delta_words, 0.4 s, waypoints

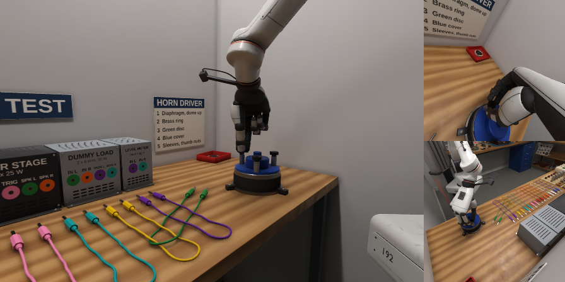R 96 121 725, 0 100 -1, 25 1 97, 16, tips 21 47 176, 34 84 178, 9 85 177, -14 58 83, -30 58 75. Base. Camera 1038, 0 14 99, 100 0 0

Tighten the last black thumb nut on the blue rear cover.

R away 1 cw 45 close 15t502515496i499493498m499494498r500502496l500501496 B500500500
